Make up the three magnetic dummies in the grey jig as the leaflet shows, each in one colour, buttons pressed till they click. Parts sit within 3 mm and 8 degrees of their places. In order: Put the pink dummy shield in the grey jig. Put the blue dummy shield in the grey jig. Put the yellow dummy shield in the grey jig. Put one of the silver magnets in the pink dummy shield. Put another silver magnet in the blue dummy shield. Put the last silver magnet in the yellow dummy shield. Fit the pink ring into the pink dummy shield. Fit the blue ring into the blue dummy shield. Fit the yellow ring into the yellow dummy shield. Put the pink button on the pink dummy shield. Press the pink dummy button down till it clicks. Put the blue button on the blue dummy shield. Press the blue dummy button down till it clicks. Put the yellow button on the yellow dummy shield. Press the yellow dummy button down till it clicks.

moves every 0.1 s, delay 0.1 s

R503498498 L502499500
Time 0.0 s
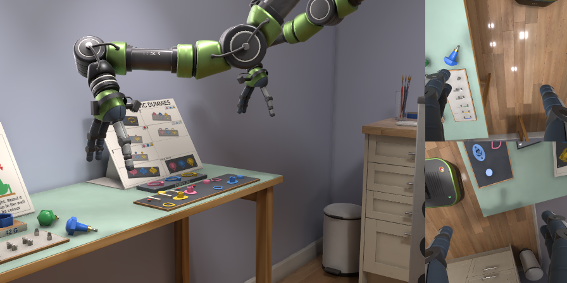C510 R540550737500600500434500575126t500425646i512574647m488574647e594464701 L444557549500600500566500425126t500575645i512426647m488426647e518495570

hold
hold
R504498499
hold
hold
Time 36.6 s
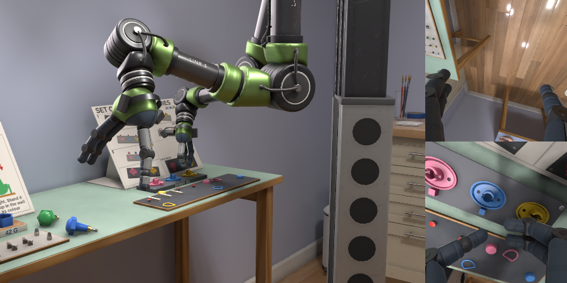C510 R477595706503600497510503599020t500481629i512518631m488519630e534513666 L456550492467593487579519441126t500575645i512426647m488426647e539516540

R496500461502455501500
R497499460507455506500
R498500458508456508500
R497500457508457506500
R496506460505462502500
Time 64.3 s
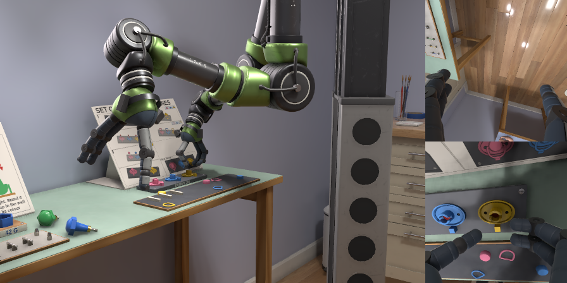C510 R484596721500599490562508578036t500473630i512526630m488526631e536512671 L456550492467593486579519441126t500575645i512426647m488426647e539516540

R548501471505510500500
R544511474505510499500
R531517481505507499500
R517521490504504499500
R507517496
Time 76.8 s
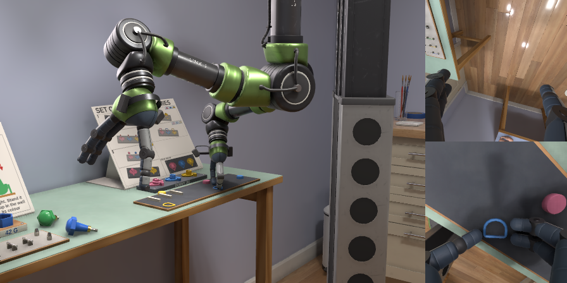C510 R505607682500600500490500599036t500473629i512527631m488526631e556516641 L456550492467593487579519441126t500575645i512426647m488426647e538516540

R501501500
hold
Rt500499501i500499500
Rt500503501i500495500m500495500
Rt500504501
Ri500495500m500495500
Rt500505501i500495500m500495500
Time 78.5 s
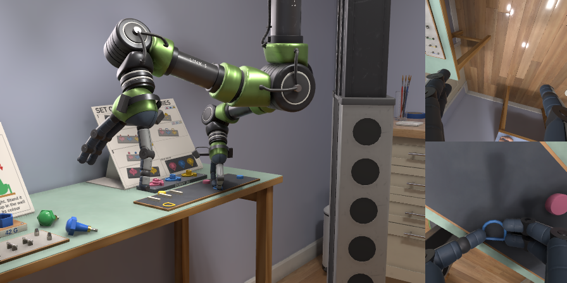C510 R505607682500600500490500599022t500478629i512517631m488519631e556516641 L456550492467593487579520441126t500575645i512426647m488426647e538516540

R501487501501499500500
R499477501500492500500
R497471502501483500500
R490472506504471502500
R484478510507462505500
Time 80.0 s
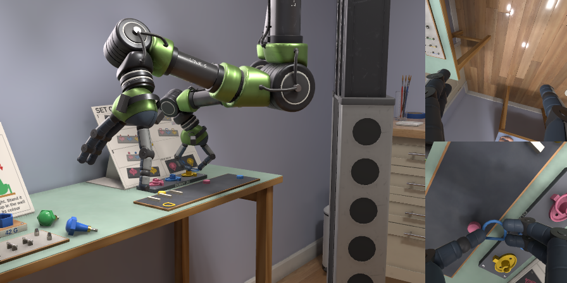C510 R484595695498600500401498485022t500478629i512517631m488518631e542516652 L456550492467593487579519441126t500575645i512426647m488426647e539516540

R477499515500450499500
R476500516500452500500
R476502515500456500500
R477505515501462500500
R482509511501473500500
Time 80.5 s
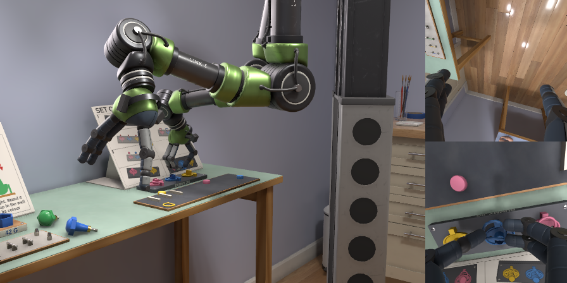C510 R473595702500600499437500423022t500478629i512517631m488518631e537515654 L456550492467593487579520441126t500575645i512426647m488426647e539516540

R490513507501484500500
R496510503500493501500
hold
hold
hold
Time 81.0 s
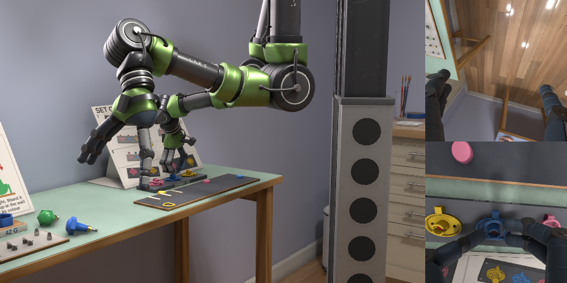C510 R469599705500600500453500412022t500478629i512517631m488518631e535515655 L456550492467593487579519441126t500575645i512426647m488426647e539516540

hold
R501504499
R501508499
R501510500
R501509500
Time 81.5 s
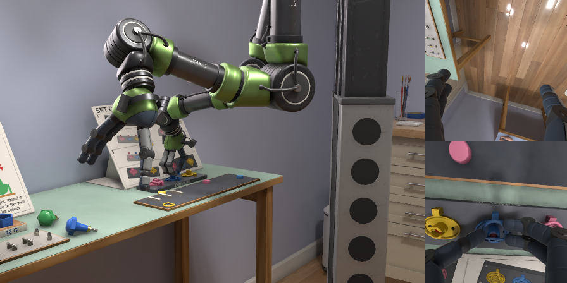C510 R469601704500600500453500412022t500478629i512517631m488518631e534515655 L456550492467593487579519441126t500575645i512426647m488426647e539516540

hold
R501502500
hold
hold
hold
Rt500503498i500498499m500497499
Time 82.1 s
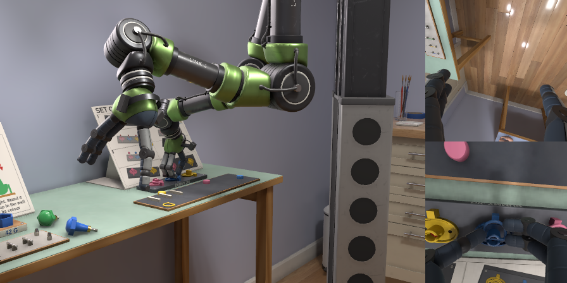C510 R469603705500600500453500412022t500478629i512517631m488518631e533514656 L456550492467593487579519441126t500575645i512426647m488426647e539516540

Rt500501500i500499500m500499500
Rt500498500i500502500m500502500
Rt500497500i500503500m500503500
Rt500495500i500505500m500505500
Rt500495500i500508500m500507500
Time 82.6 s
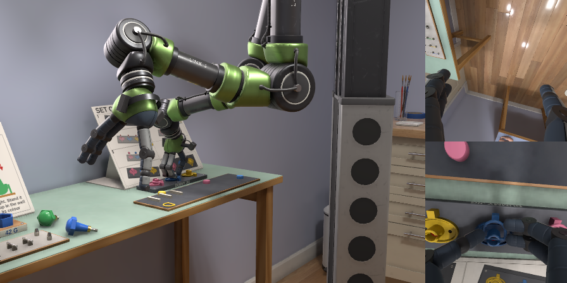C510 R469603705500600500453500412026t500476629i512519631m488520631e533514656 L456550492467593487579519441126t500575645i512426647m488426647e539516540

Rt500498500m500505500
hold
hold
hold
R501496500
R501491499
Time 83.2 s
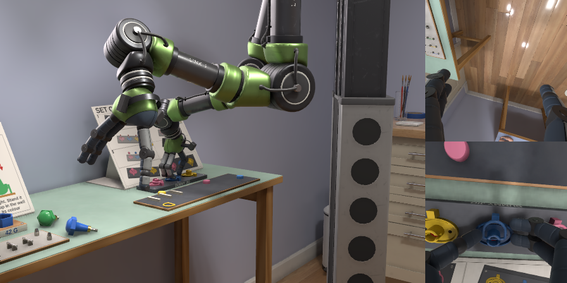C510 R469603705500600500453500412036t500473629i512526631m488526631e533514656 L456550492467593487579519441126t500575645i512426647m488426647e539516540

R501484494500499500500
R501478484500496500500
R501478470500491500500
R501486456500485500500
R501494447500480500500
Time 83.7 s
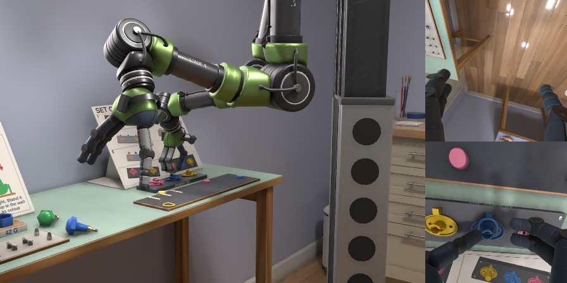C510 R469596700500600500457500410036t500473629i512526631m488526631e538515653 L456550492467593487579519441126t500575645i512426647m488426647e539516540

R501498443500476500500
R501500443500473500500
R501500444499472500500
R501500445499471500500
R501500446499471500500
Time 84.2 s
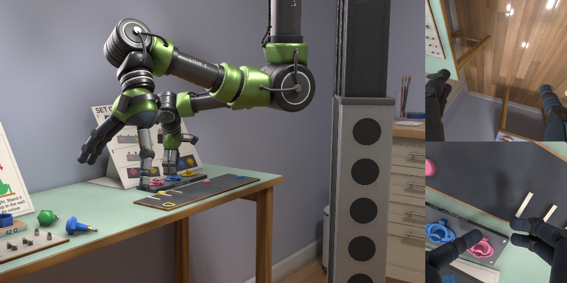C510 R469595675500600501492501400036t500473629i512526631m488526631e550516648 L456550492467593487579519441126t500575645i512426647m488426647e539516540

R501500446499471500500
R500500445499471500500
R501500444499472500500
R500500443499473501500
R501504446499476500500
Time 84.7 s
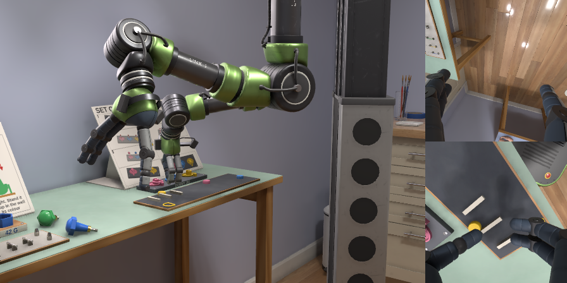C510 R469595651501600501536501407036t500473629i512526631m488526631e557516649 L456550492467593487579519441126t500575645i512426647m488426647e539516540

R501511452499480500500
R501517465499486500500
R500520480498492500500
R501517492
R501510499499499500500
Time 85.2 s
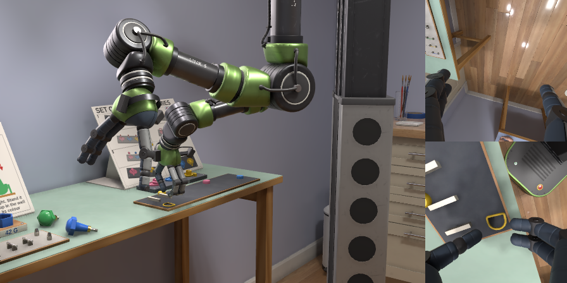C510 R469600632500600501560501420036t500473629i512526631m488526631e554516650 L456550492467593487579519441126t500575645i512426647m488426647e538516540

hold
hold
hold
R501505501
R501511501
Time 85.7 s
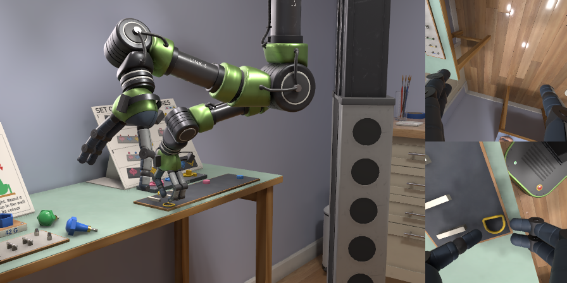C510 R469602632500600500561500421036t500473629i512526631m488526631e554516650 L456550492467593487579520441126t500575645i512426647m488426647e539516540

R501514501
R500512501
R501507501
hold
R502501500
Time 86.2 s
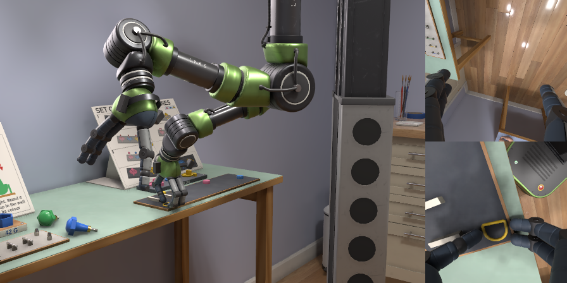C510 R469607632500600500561500421035t500473629i512526631m488526631e552516649 L456550492467593487579519441126t500575645i512426647m488426647e539516540

Rt500499501
hold
Rt500503501i500495500m500495500
Rt500504501
Rt500505500i500494499m500495499
Rt500505500i500494500m500495500
Rt500505500i500495500m500495500
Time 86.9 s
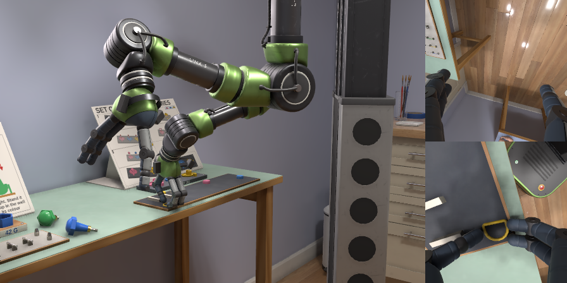C510 R469607632500600501561500421029t500475630i512521631m488522631e552516649 L456550492467593487579519441126t500575645i512426647m488426647e538516540

Rt500505500i500495500m500495500
Rt500499500i500500499m500495500
Rm500498500
Rt500502499i500497498m500498499
Rt500506498i500495498m500497498
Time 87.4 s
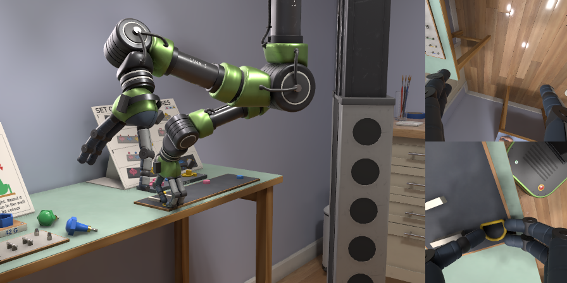C510 R469607632500600501561500421023t500477629i512519631m488517631e552516649 L456550492467593487579520441126t500575645i512426647m488426647e538516540

Rt500507497i500494498m500496497
hold
Rt500506498
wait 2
R501494501
R501486501500501500500
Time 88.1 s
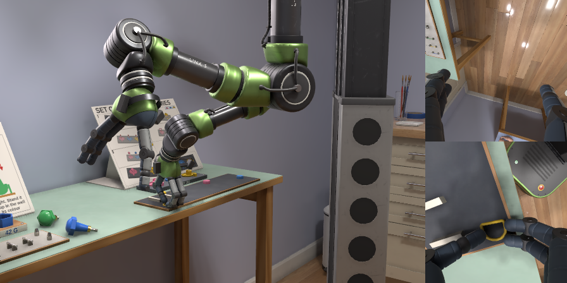C510 R469607632500600500561500421022t500478628i512519631m488516631e552516649 L456550492467593487579519441126t500575645i512426647m488426647e539516540

R501475503500507500500
R503469507500516500500
R504471517500528501500
R505479527500537500500
R506488535500543500500
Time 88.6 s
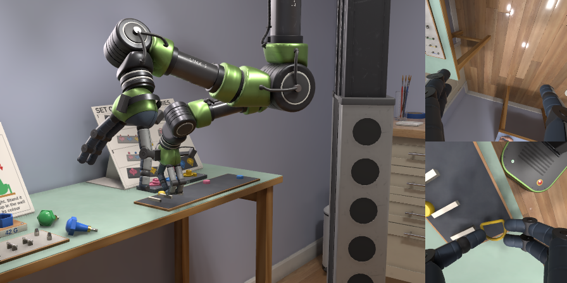C510 R469598634500600500547500412022t500478629i512519631m488516631e554516650 L456550492467593487579520441126t500575645i512426647m488426647e539516540

R506495537500546500500
R506498536500547500500
R506500535500548500500
R506500533500549499500
R506500532501550499500
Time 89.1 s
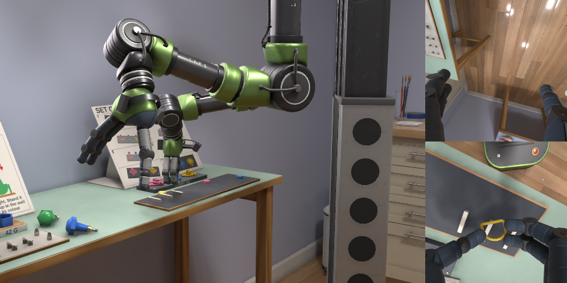C510 R472595650499600499479499402022t500478629i512519631m488516631e550516648 L456550492467593487579519441126t500575645i512426647m488426647e538516540

R506499531501550499500
R506499531501550500500
R506499530500550502500
R506499530500550505500
R506500530500550508500
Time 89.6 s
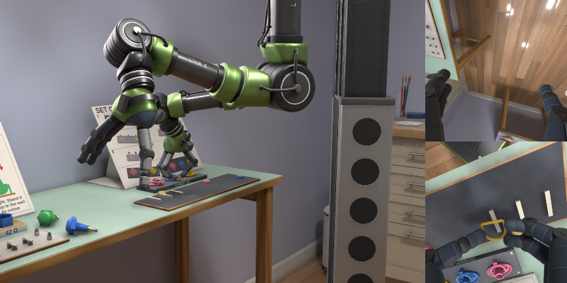C510 R474595664499600500416499445022t500478629i512519631m488516631e543516648 L456550492467593487579520441126t500575645i512426647m488426647e539516540

R506500529500550509500
R507500529499550508500
R507499529498550506500
R506499529497551503500
R505499529497551501500
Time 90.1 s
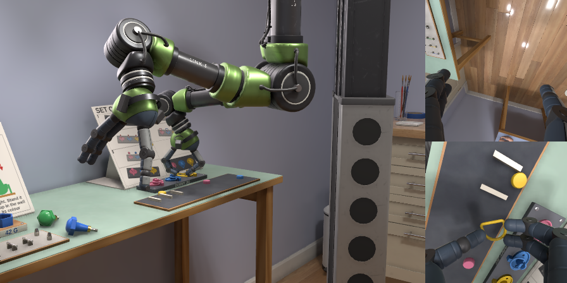C510 R476595677488599504403488520022t500478629i512519631m488516631e544516650 L456550492467593487579520441126t500575645i512426647m488426647e539516540

R505500529496550498500
R505500530494550496500
R504499531493550494500
R505499531493550494500
R505499532495550495500
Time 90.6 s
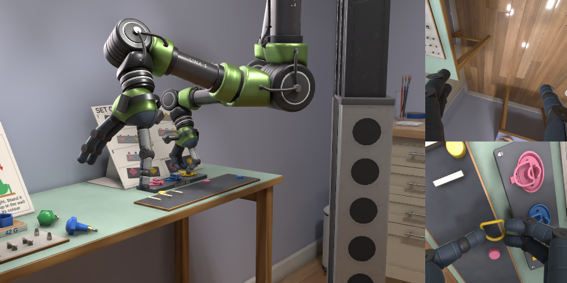C510 R478595690495600503445495583022t500478629i512519631m488516631e539515655 L456550492467593487579520441126t500575645i512426647m488426647e539516540

R506499532498549498500
R507499533500549499500t500507497m500497499
R507499534500548500500
R507499536500547500500
R507500538500546500500
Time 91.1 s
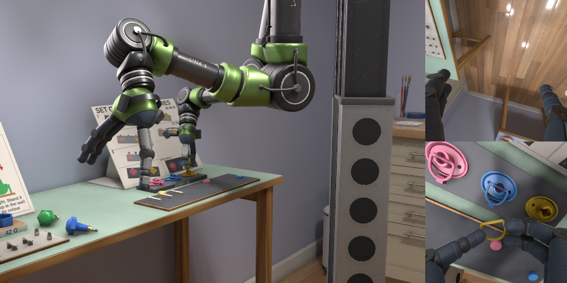C510 R480595705500600500518500598022t500478629i512519631m488517631e539515660 L456550492467593487579519441126t500575645i512426647m488426647e539516540

R507502537501542500500
R506505534501536500500
R505510525501525500500
R503513515501515501500
R502510506
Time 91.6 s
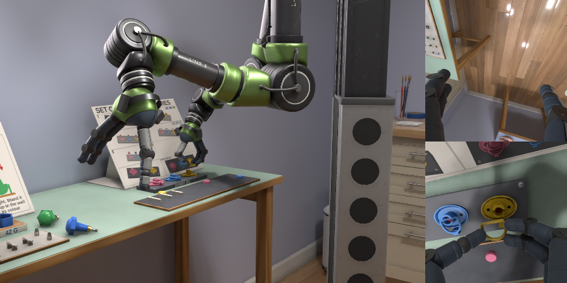C510 R482596720500600499571500571022t500479629i512519631m488517631e540514664 L456550492467593487579519441126t500575645i512426647m488426647e539516540

hold
hold
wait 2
R501500500
R501502500
R501506500
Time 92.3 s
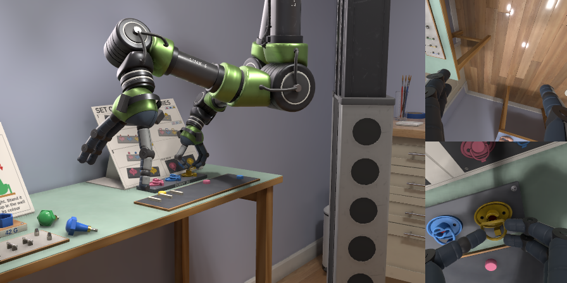C510 R483599722500600500575500567022t500479629i512519631m488517631e539514665 L456550492467593487579519441126t500575645i512426647m488426647e539516540

R501509500
R501509500
R501507500
hold
hold
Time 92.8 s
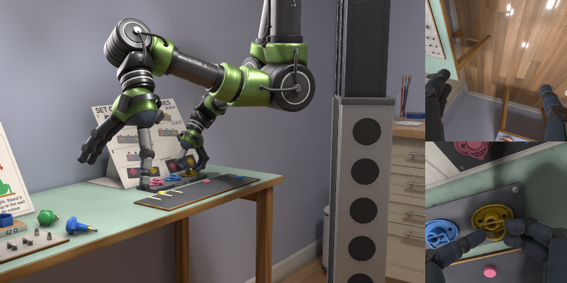C510 R483603722500600500574500567022t500479629i512519631m488517631e539514666 L456550492467593487579519441126t500575645i512426647m488426647e539516540

hold
Rt500505498i500495498m500497499
Rt500502499i500498499m500499499
Rt500499500i500501500m500501500
Rt500498500i500502500m500503500
Rt500496500i500504500m500504500
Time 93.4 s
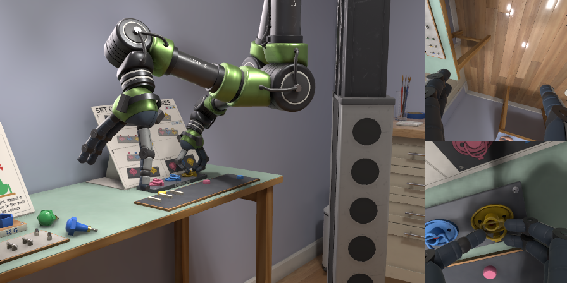C510 R483603722500600500574500567023t500478629i512519631m488517631e538514666 L456550492467593487579519441126t500575645i512426647m488426647e539516540

Rt500495500i500505500m500505500
Rt500495501i500506500m500508500
Rt500498501i500504500
hold
hold
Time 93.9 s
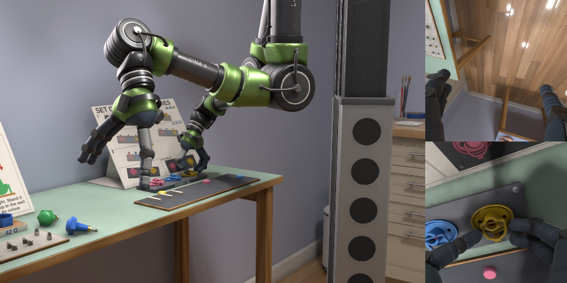C510 R483603722500600500574500567036t500473630i512526631m488525631e538514666 L456550492467593487579519441126t500575645i512426647m488426647e539516540

R500498499
R500493499
R502487497
R507480490
R513477479
R521481464
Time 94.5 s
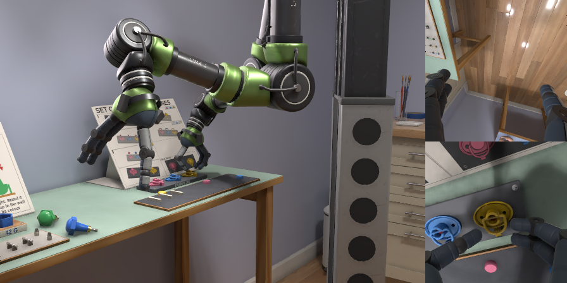C510 R483599721500600500574500567036t500473630i512526631m488527631e540514664 L456550492467593487579519441126t500575645i512426647m488426647e539516540

R528491453
R529503452
R525512458
R516518473
R508520487
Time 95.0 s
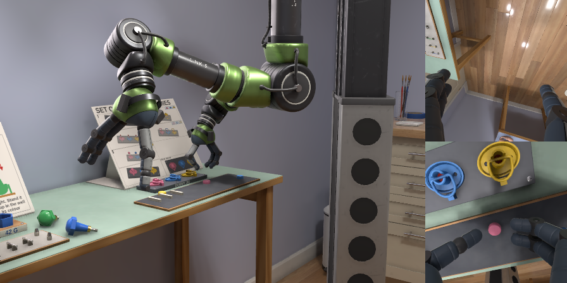C510 R494596703500600501574500567036t500473630i512526631m488527631e552516645 L456550492467593487579520441126t500575645i512426647m488426647e539516540

R503515497
hold
hold
hold
R501499499
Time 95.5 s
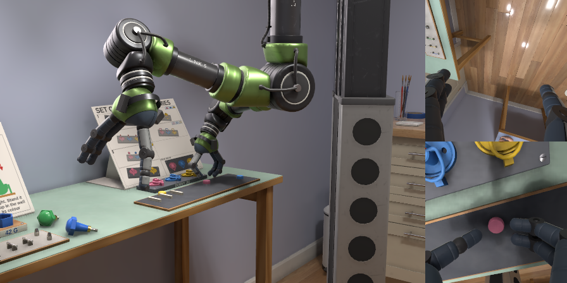C510 R496602700500600500574500567036t500473630i512526631m488527631e553516644 L456550492467593487579519441126t500575645i512426647m488426647e538516540

hold
hold
R501505500
R501510500
R501513500
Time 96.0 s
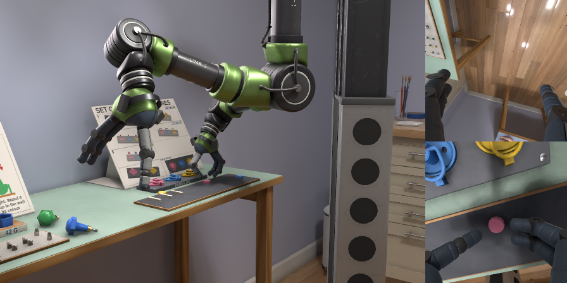C510 R496602700500600500574500567036t500473630i512526631m488527631e553516644 L456550492467593487579519441126t500575645i512426647m488426647e539516540

R501511500
R501507500500499500500
hold
hold
hold
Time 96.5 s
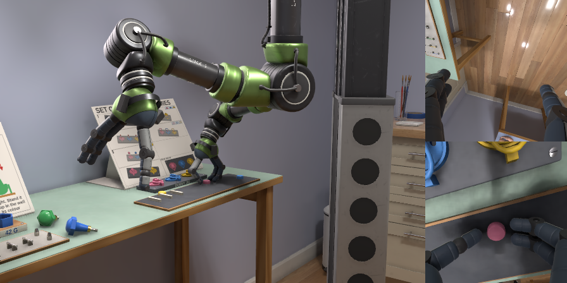C510 R496607700500600500574500567036t500473630i512526631m488527631e552516645 L456550492467593487579519441126t500575645i512426647m488426647e538516540

Rt500505500i500495500m500495500
Rm500494500
Rt500505500i500495500
Rt500505500i500495500m500494500
Rt500505500i500495500m500494500
Rt500505500i500495500m500494500
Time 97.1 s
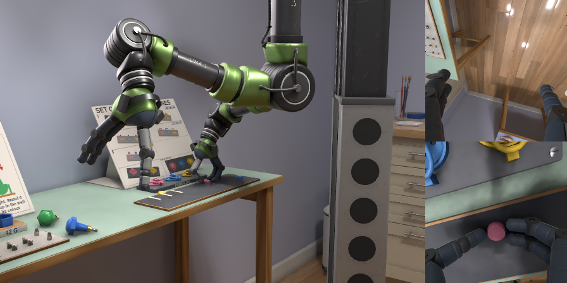C510 R496607700500600500574500567025t500479630i512521631m488521631e552516645 L456550492467593487579519441126t500575645i512426647m488426647e538516540

Rt500505500i500495500m500494500
Rt500501500i500495500m500499499
Rt500502498i500499499m500498498
Rt500504497i500498498m500497497
Ri500499498m500497498
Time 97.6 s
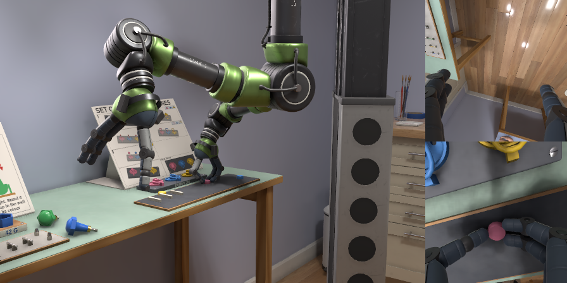C510 R496607700500600500574500567017t500482630i512516631m488516631e552516645 L456550492467593487579519441126t500575645i512426647m488426647e538516540

Rm500497499
Rt500503499i500498499
hold
hold
R501494500
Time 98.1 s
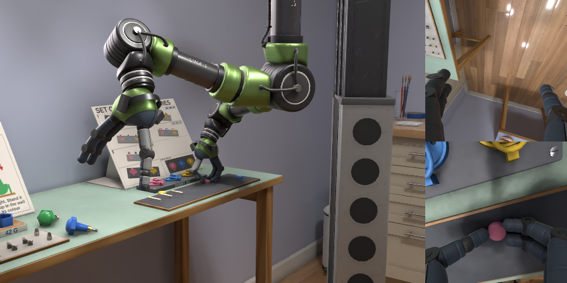C510 R496607700500600500574500567017t500483629i512517631m488517631e552516645 L456550492467593487579519441126t500575645i512426647m488426647e538516540

R501487500
R498476499
R492469498500499500500
R477472494500497500500
R461480490500495500500
